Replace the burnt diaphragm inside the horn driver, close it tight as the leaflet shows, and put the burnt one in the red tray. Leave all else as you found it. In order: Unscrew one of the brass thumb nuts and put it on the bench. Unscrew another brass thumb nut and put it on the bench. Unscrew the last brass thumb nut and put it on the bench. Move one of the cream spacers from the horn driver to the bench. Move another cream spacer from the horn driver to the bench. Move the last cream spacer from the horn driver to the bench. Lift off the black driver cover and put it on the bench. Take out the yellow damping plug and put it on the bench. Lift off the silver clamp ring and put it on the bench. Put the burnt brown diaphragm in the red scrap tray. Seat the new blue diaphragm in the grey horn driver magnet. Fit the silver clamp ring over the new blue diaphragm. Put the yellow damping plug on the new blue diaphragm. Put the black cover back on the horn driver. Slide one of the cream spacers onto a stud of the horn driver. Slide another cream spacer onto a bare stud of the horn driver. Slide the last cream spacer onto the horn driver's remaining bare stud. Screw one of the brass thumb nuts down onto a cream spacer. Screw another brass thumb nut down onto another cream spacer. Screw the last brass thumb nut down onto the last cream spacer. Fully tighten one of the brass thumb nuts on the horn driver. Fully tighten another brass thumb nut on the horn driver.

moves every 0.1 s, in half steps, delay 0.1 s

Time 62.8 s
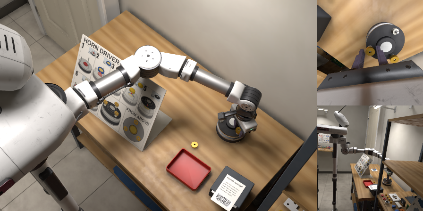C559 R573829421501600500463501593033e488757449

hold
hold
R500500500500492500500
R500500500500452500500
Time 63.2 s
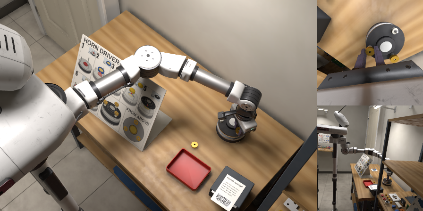C559 R573829421501600500462500592023e488756449

R500500500500408500500
R500500500500384500500
R500500500501378498500
R500500500501378498500
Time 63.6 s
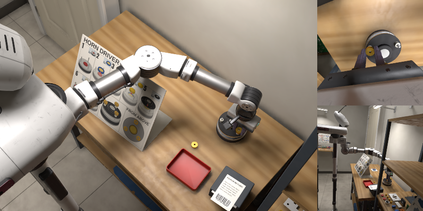C559 R573829421500600500410500544023e488755449

R500500500499378497500
R501500498499378497500
R503500499499376497500e501484496
R502500501501376498500
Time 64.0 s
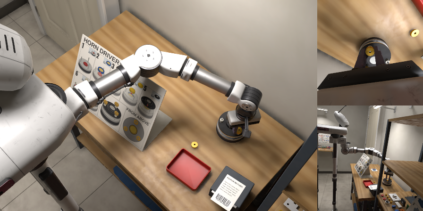C559 R572829421500600500408500461023e488754448

R502500501501378498500
R502500501501378498500
R502500501501378496500
R502500501501376496500
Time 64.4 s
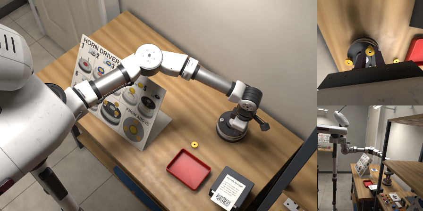C559 R572829421499600500459499409023e489752448

R502500501501376496500
R502500501501376498500
R502500501501378498500
R502500501501378498500
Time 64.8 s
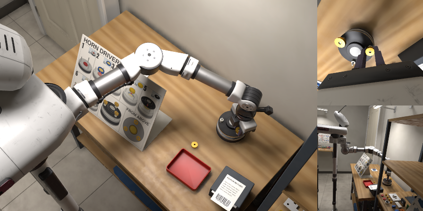C559 R572829420499600500552500414023e489749447

R502500501501378498500
R502500501501378498500
R502500501501376498500
R501500503501376498500
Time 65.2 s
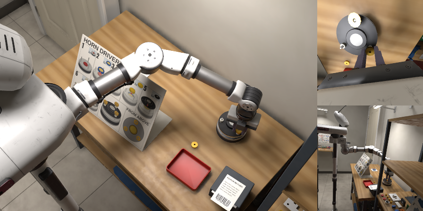C559 R573829420499600500596501472023e489748446

R501500503501384498500
R501500503501426498500
R501500503501470498500
hold
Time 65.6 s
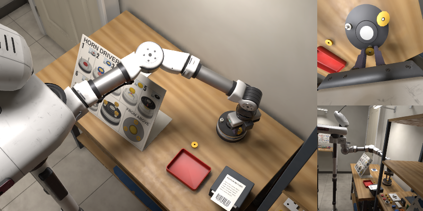C559 R573829420499600499593501536023e489745445

hold
R501500503501500498510
hold
hold
R500500500502500501500
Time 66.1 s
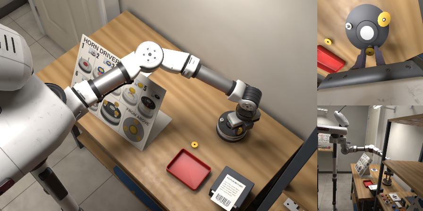C559 R573829421500600499593500537033e489745446

R500500500502508501500
R501500498500548500500
R500500500499592502500
R498500499499616502500
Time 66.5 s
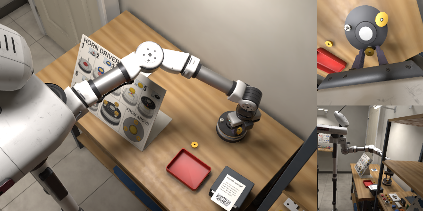C559 R573828421500600500599500517033e489746446

R500500500499622502500
R500500500500622500500
R500500500500622500500
R498502499502622501500
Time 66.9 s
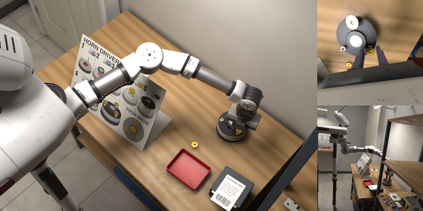C559 R573828421500600500578500437033e489749447

R500502500501624503500
R501500498499624502500
R500500500499622502500
R500500500499622502500
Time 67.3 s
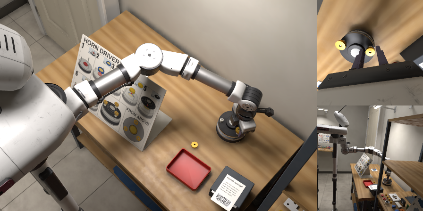C559 R573828421500600500514500401033e489751447

R500500500500622500500
R500500500500622500500
R500500500499622502500
R501500498501624503500
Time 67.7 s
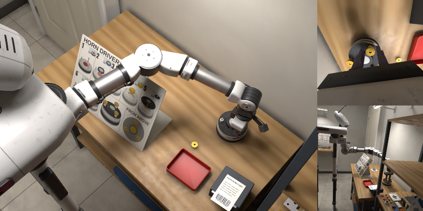C559 R573828421500600500427500432033e488753448

R501502498501624503500
R500500500500622500500
R500500500499622502500
R500500500499622502500
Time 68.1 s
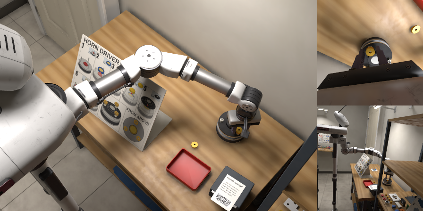C559 R573829421500600500400500500033e488755449

R501500498499624502500
R500500500500622500500
R499500502502614501487
R499500502502576501500
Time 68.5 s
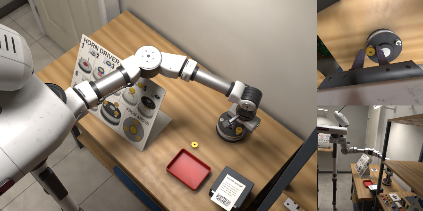C559 R573828420500600500435501576033e488756449

R500500500
hold
hold
hold
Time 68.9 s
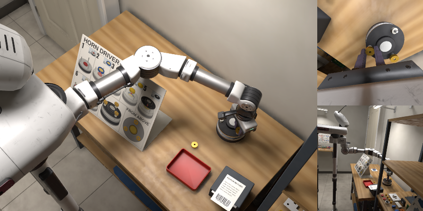C559 R573828421500600500463500593023e488757449

R500500500500492500500
R500500500500452500500
R500500500500408500500
R500500500499384497500
R500500500499378497500
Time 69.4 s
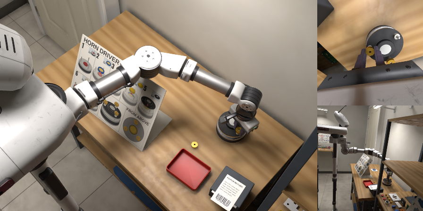C559 R573828421500600500429500570023e488756449

R500500500499378497500
R501500498501378498500e501488496
R501500498501378498500
R503500499499376497500
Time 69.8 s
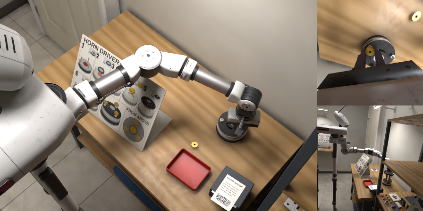C559 R573828421500600501400500493023e488754448

R503500499499376497500
R502500501499378497500
R502500501501378498500
R502500501501378496500
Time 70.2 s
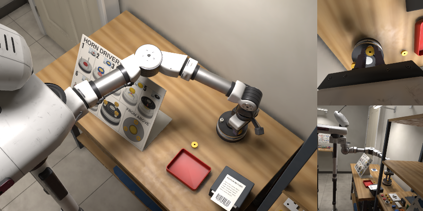C559 R572828421499600500440499420023e489753448

R502500501501376496500
R502500501501376496500e504484495
R502500501501376498500
R502500501501378498500
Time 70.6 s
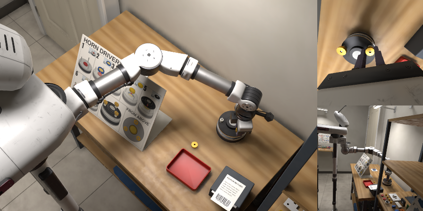C559 R572828421499600500522500402023e489750447

R502500501501378498500
R502500501501378498500
R502500501501376498500
R501500503501376498500
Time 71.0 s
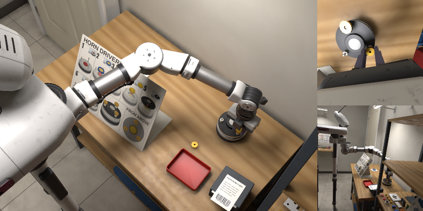C559 R572828420499600500588501452023e489748446

R501500503501378498500
R501500503501386498500
R501500503501424498500
hold
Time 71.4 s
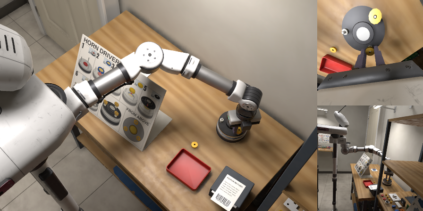C559 R573828420499600499597501523023e489746446

hold
hold
R501500503503500499509
hold
hold
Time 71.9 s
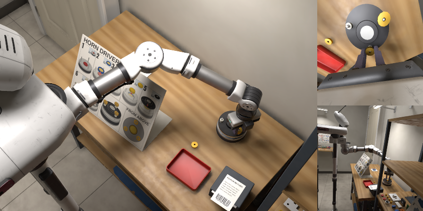C559 R573828420500600500593500537023e489745445

hold
hold
hold
hold
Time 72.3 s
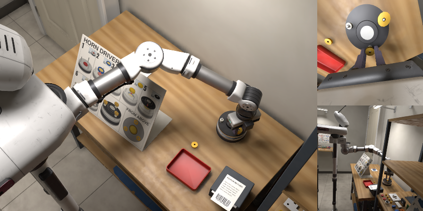C559 R573828421500600500593500537032e489745445

hold
R500500500500526500500
R500500500499570502500
R500500500499606502500
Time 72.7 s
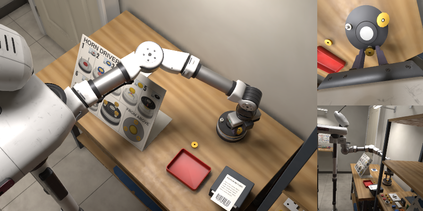C559 R573828421500600500597500526032e489746446

R500500500499622502500
R498500499499624502500
R500500500500622500500
R501500498500622500500
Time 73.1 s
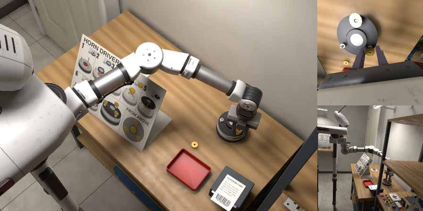C559 R573828421500600500589500455032e489748447

R500502500502622501500
R500500500501622503500
R500500500499622502500
R500500500499624502500
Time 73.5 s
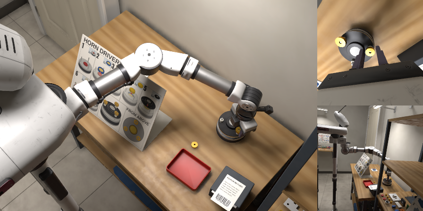C559 R573828421500600500514501401032e489751448

R500500500499624502500
R500500500500622500500
R500500500500622500500
R500500500502622501500
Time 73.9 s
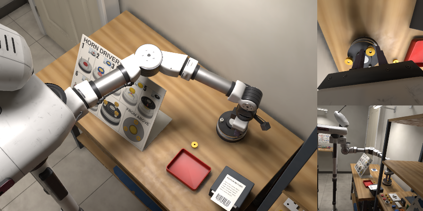C559 R573828421500600500435500424032e488753449

R501502498501624503500
R501502498501622503500
R500500500499622502500
R500498500499622502500
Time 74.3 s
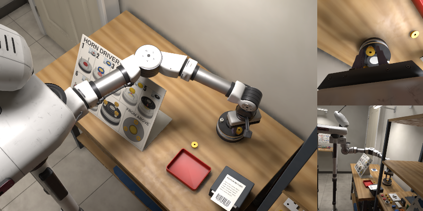C559 R573828421500600500401500490032e488755449

R500500500499624502500
R500500500501624503500
R500500500501622503500
R500500500500596500488
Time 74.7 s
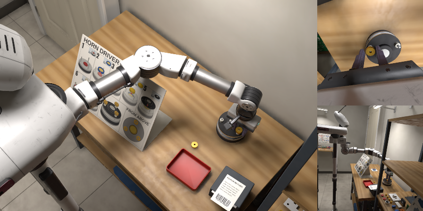C559 R573828421500600500427500569032e488756449

R500502500500552500500
hold
hold
hold
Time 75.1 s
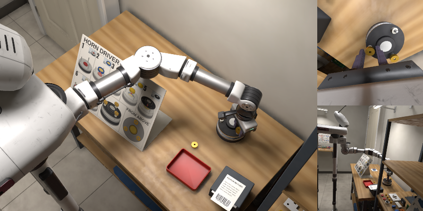C559 R573828421500600500464500593024e488757449

hold
R500498500500474500500
R500498500500428500500
R500498500499392497500
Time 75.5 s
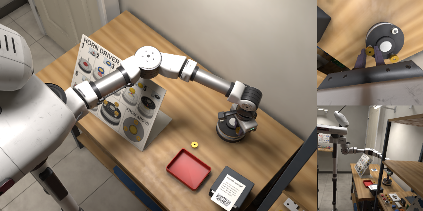C559 R573828421500600500458500591023e488757449

R500498500499380497500
R500498500501378498500e501484496
R501498498501378498500
R501498498499376497500
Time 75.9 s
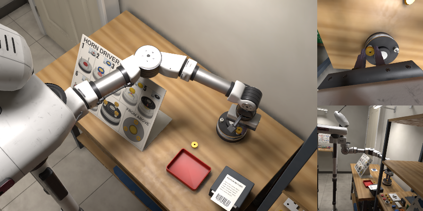C559 R573828421500600500403500524023e488754448

R501498498499378497500
R501498498499378497500
R503498499501378498500
R503498499501376498500
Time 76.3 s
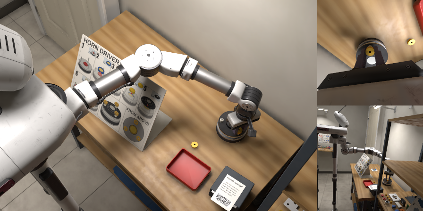C559 R572828421499600500418499443023e489753448

R503498499501376496500
R502498501501378496500
R502498501501378496500
R502498501501376498500
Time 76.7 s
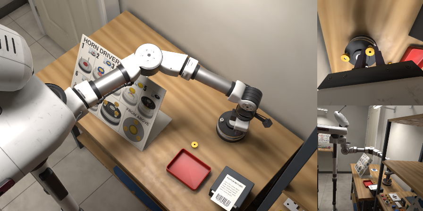C559 R572828421499600500489500401023e489751447

R502498501501376498500
R504498501501378498500
R504498501501378496500
R504498501501378496500
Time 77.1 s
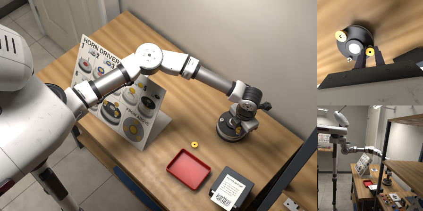C559 R572828420499600500568501427023e489749447

R501498503501376496500
R501498503501376498500
R501498503501378498500
R501498503501404498500
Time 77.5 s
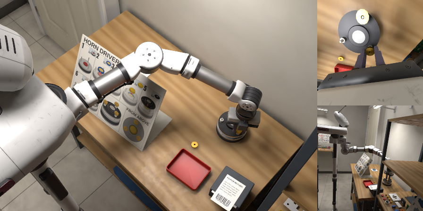C559 R573828420499600500600501504023e489746446

R501498503501448498500
hold
hold
hold
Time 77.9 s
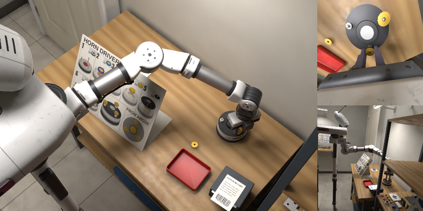C559 R573828420500600500593500537023e489746445

R501498503500500500509
hold
hold
hold
hold
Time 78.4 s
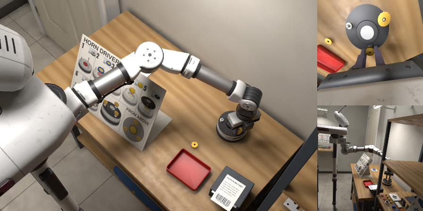C559 R573828420500600499593501537026e489746445

hold
R500500500500524500500
R500500500500566500500
R498502499500598500500
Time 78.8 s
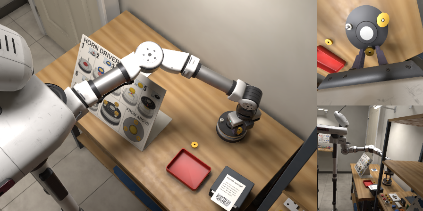C559 R573828421500600500596500527032e489746446

R498502499502610501500
R500502500501612503500
R500500500499614502500
R500500500499612502500
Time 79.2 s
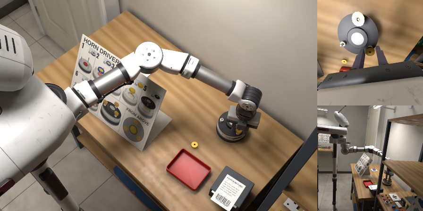C559 R573828421500600500592500462032e489748446

R500500500500612500500
R500500500500612500500
R500500500499612502500
R500500500501612503500
